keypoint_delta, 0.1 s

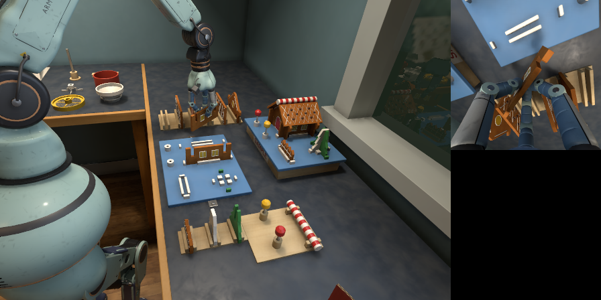R -51 441 835, 8 100 -2, -79 7 60, 4, tips 0 -14 147, 6 5 145, -6 5 145. Base. Camera 532, 3 58 81, 100 -5 0

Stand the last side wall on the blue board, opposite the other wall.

R500502470491499493507499496t500514493i487490491m512491492 B500500500
